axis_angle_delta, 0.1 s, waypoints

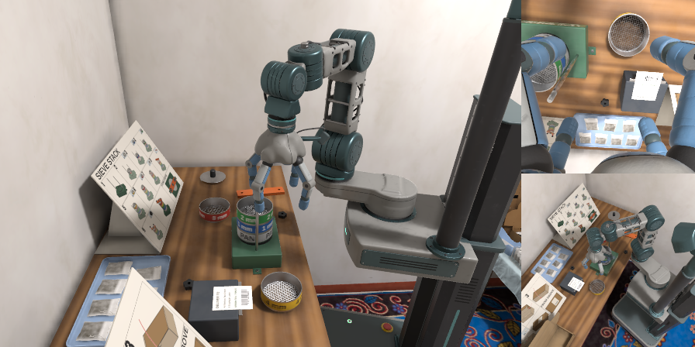R 357 231 1088, 1 -1 -100, 44 90 -1, 118, tips 0 -68 157, 69 0 158, 0 69 158, -68 0 158. Base. Camera 264 956 1529, 16 -87 -47, -98 -19 2

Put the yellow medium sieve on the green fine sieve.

position: -1.8 3.1 -8.7; rotation: 0.34 0.34 0.88 1.4; gripper: 11.9; index: 0.1 0.0 0.0; middle: 0.0 0.0 0.0; ring: 0.0 0.0 0.0
base: 0.1 0.0 0.0
